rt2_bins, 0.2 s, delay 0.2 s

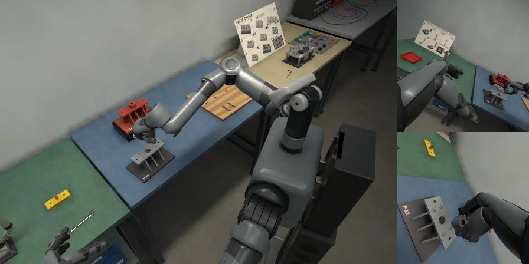R 628 -3 154, 6 -32 -95, 98 18 0, 27, tips 17 25 123, 25 69 125, 6 68 125, -14 42 56. L 459 484 306, 12 -85 -50, -98 -19 9, 96, tips 17 13 122, 29 -106 123, 6 -107 125, -18 -107 121. Base. Camera 49 585 954, 34 -62 -70, -90 -44 -4

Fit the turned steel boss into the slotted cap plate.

0 129 129 119 128 128 128 221 128 128 128 128 128 128 128 128 128 128 128 128 128 128 128 128 128 128 0 128 128 128 128 128 128 128 128 128 128 128 128 128 128 128
